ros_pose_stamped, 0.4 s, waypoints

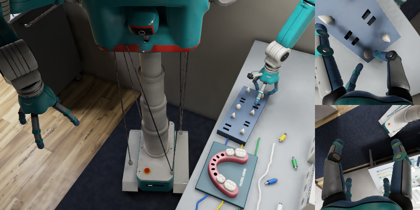R 555 -218 405, 0 0 -100, 0 100 0, 126, tips 0 -73 123, 72 0 123, 0 72 123, -72 0 123. L 116 507 78, 0 0 -100, -50 -87 0, 36, tips 0 25 123, 96 0 108, 0 -25 123, -97 0 108. Base. Camera 982 114 988, -64 -6 -76, -5 100 -3
right_pose: {position: {x: 0.5552, y: -0.2184, z: 0.4050}, orientation: {x: 0.000, y: -1.000, z: 0.000, w: 0.001}}
right_gripper: {position: 0.1261}
right_thumb: {thumb_x: 0.0000, thumb_y: -0.0726, thumb_z: 0.1232}
right_index: {index_x: 0.0724, index_y: 0.0000, index_z: 0.1233}
right_middle: {middle_x: 0.0000, middle_y: 0.0724, middle_z: 0.1233}
right_ring: {ring_x: -0.0724, ring_y: 0.0000, ring_z: 0.1233}
left_pose: {position: {x: 0.1164, y: 0.5072, z: 0.0782}, orientation: {x: -0.966, y: 0.258, z: -0.001, w: 0.002}}
left_gripper: {position: 0.0358}
left_thumb: {thumb_x: 0.0000, thumb_y: 0.0246, thumb_z: 0.1234}
left_index: {index_x: 0.0960, index_y: 0.0000, index_z: 0.1084}
left_middle: {middle_x: 0.0000, middle_y: -0.0246, middle_z: 0.1234}
left_ring: {ring_x: -0.0965, ring_y: 0.0000, ring_z: 0.1083}
base: {forward: 0.0000, left: 0.0000, turn_left: 0.000}

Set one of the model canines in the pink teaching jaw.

right_pose: {position: {x: 0.5553, y: -0.2185, z: 0.4050}, orientation: {x: 0.000, y: -1.000, z: 0.000, w: 0.000}}
right_middle: {middle_x: 0.0000, middle_y: 0.0723, middle_z: 0.1233}
left_pose: {position: {x: 0.1167, y: 0.5072, z: 0.0747}, orientation: {x: -0.967, y: 0.257, z: -0.002, w: 0.002}}
left_gripper: {position: 0.0357}
left_thumb: {thumb_x: 0.0000, thumb_y: 0.0254, thumb_z: 0.1227}
left_index: {index_x: 0.0953, index_y: 0.0000, index_z: 0.1090}
left_middle: {middle_x: 0.0000, middle_y: -0.0245, middle_z: 0.1234}
left_ring: {ring_x: -0.0967, ring_y: 0.0000, ring_z: 0.1086}
